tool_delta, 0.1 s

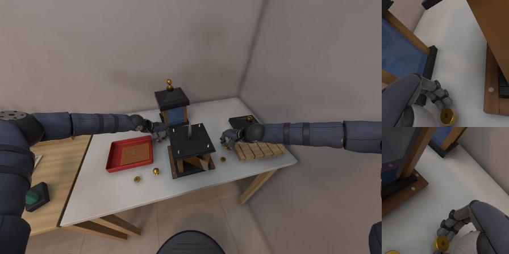R 189 554 416, 0 100 0, -45 0 89, 19, tips 15 30 124, 24 63 125, 6 63 125, -10 43 56, -22 41 51. L -158 572 482, 0 100 2, -63 2 -78, 34, tips 15 -22 124, 24 -72 126, 6 -72 125, -10 -40 66, -21 -39 59. Base. Head 0 45. Camera 587, 0 70 71, 100 0 0

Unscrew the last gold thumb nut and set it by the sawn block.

R500499509500498500485t501510497i499495498m500497499r500500500l501499500 L499500501500500500499t500500500i500501500m500499500r500500500l500500500 B500500500 E500500
